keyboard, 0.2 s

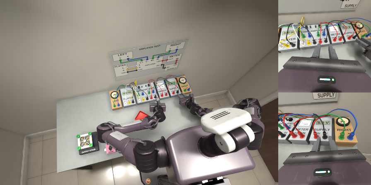R 354 1192 586, -32 46 83, 93 0 36, 27. L 134 1101 482, 0 64 77, 100 0 1, 27. Base. Camera 2067, 0 89 45, 100 0 0

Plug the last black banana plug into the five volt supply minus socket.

R> d10 r19 s30 L> d3 r5 s6
